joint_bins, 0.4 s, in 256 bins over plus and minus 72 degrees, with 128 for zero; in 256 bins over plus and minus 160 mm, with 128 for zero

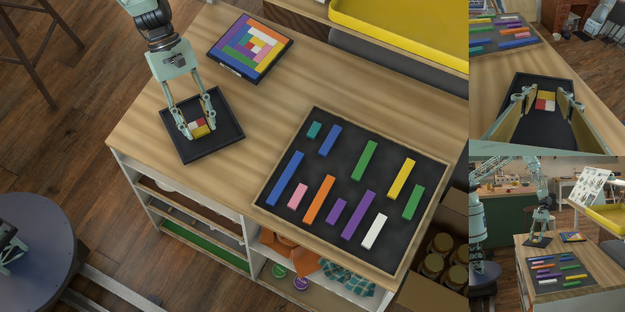R joints 30 56 107 111 -47 -24, 544 -562 820, -38 -56 -73, -83 56 0, 57. Torso joints 151. Base. Camera -67 -1173 2293, 35 29 -89, 51 -86 -8

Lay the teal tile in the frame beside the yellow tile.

128 126 128 130 127 125 92 128 128 128 128
